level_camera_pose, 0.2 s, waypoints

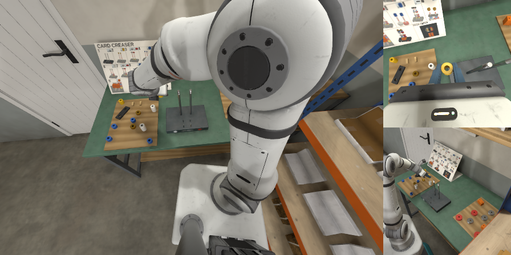R -154 439 473, 2 77 64, 100 -1 -3, 27. Base. Camera 646, 0 85 53, 100 0 0
R461610368502577564600499497027 B500500500

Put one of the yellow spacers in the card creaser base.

R471601369503577564600499497000 B499500500
